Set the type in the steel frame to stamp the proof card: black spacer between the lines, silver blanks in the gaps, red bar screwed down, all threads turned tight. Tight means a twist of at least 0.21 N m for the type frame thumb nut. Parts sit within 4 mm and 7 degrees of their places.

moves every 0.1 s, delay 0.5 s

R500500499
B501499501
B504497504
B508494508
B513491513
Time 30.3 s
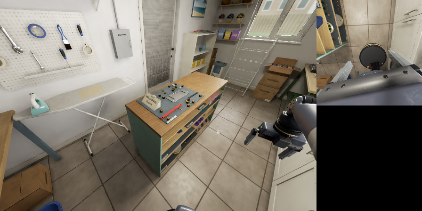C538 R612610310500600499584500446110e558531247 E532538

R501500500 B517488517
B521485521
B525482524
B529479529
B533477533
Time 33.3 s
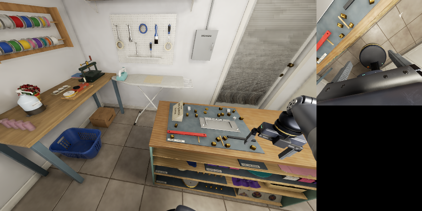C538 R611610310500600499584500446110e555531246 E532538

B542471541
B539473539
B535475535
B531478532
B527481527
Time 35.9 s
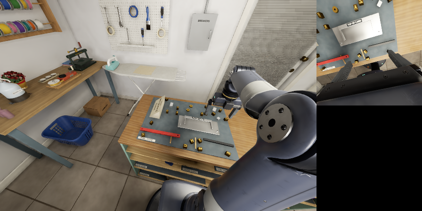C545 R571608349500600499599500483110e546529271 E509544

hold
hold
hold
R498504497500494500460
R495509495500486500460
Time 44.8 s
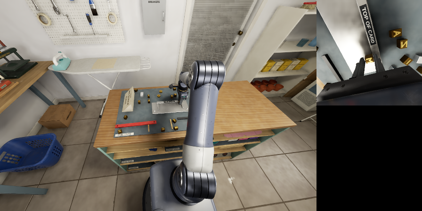C549 R542655394500600499492501600028e537549325 E494549

R513503541500467500500
R510504532501474500500
R507503520501483500500
R504503511501491500500
R502505504
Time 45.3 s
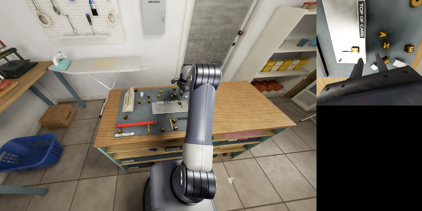C549 R546649408500600499455501589038e539554330 E494549

R500504500500499500500
hold
hold
R500500499
hold
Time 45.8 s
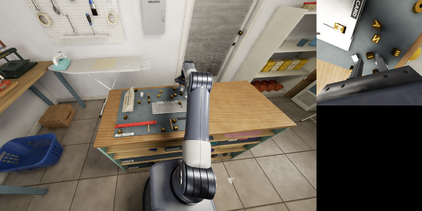C549 R550652421500600499427500568038e541569341 E494549

hold
R500499499
R500502499
R500507500501501500500
R500511500
R500512500
R500509499
R500504499
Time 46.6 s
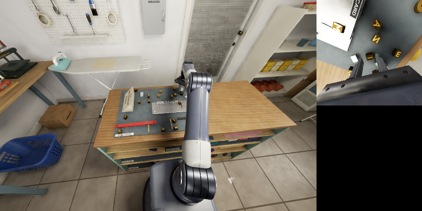C549 R550653421500600499426500568038e541569341 E494549

hold
hold
R500499499500500500473
hold
hold
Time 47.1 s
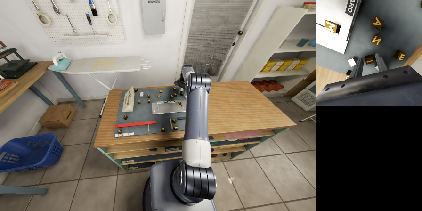C549 R550658421500600500427500568038e541571342 E494549

hold
hold
hold
hold
hold
R500492498500501500500
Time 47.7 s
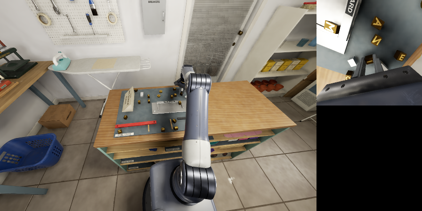C549 R550658421500600500427500568024e541571342 E494549

R498486495500504500500
R493482483500512500500
R487481470500520500500
R483481461500527500500
R480485455500531500500
R481490456499531500500
R483494461499528501500
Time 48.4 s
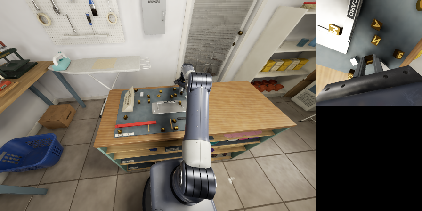C549 R549655420500600500430500572023e541569341 E494549

R487497471499520501500
R492499481500512500500
R497503491500506500500
R500505497
hold
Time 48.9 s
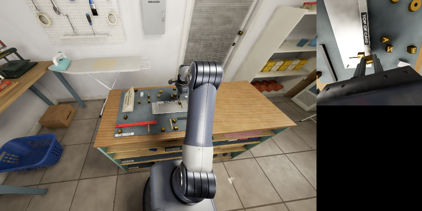C549 R540648399500600500475500597023e536550326 E494549

R501500500500500500500
hold
R500499499
hold
hold
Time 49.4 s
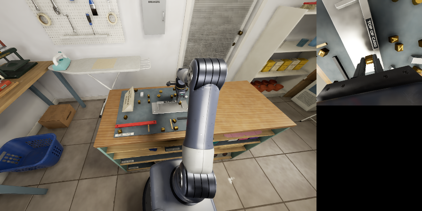C549 R537649392499600499491501600023e534545320 E494549

R500504500
R500510501
R501513501
R502513500
R502510501
R501507501
R501504501
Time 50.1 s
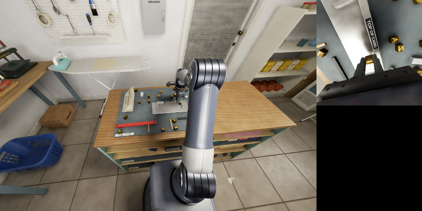C549 R537650393500600499492500600023e534545321 E494549

hold
hold
R500500500500500500510
R500500500500500500505
R500499499
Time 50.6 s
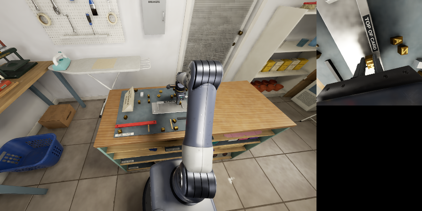C549 R537656393500600499492501600023e535548324 E494549

R501492498
R501485497500503500500
R500483493500515500500
R498485487500529500500
R497490481500541500500
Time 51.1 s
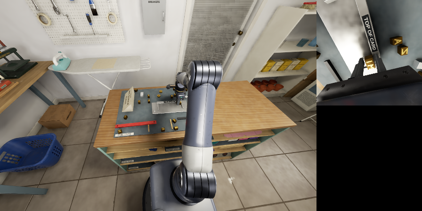C549 R537657394500600499492501600029e535549325 E494549

R497495477500548500510
R497497477500550500500
R497498477500551500500
R497498477500551500500
R497498477499551500500
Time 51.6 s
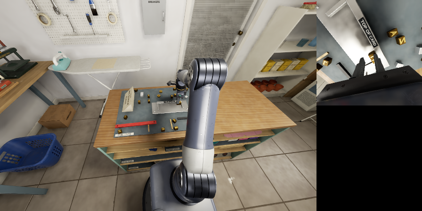C549 R537650390500600499522501598028e534545320 E494549

R497498477499551500500
R498498477500552500500
R498498477500551500500
R497498477500551501500
R497499477500551501500
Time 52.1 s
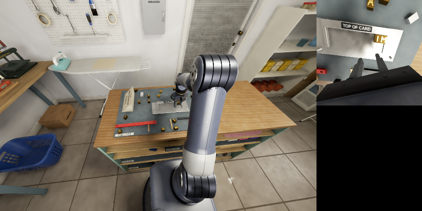C549 R535649378500600500592500540038e533539312 E494549

R497499478500550500500
R497500477499551500500
R497500478500550500500
R497501478500551500500
R498501477500550500500
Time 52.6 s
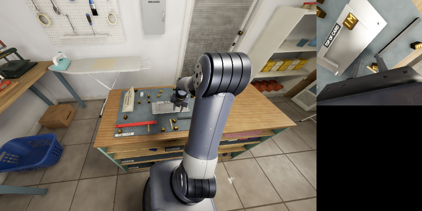C549 R533648366500600500586500448038e533534303 E494549

R498502478500550500500
R497502477500552500500
R497502478500551501500
R497502478500550501500
R498503479499547500500
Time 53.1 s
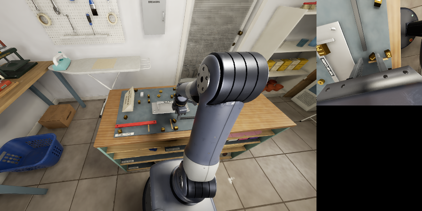C549 R531648354500600500508500400038e532530294 E494549

R498503482500541500500
R498503487500532500500
R499503491500520500500
R500505496500509500500
R501505498
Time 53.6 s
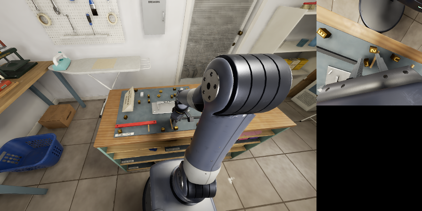C549 R529649342500600500424499435038e532528286 E494549

R501504500
R500501500
hold
hold
hold
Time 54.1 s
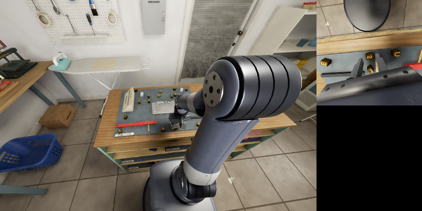C549 R528652337500600500404500472038e531527283 E494549

hold
R501500500
R501500501
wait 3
R500505500499501500500
R500511501
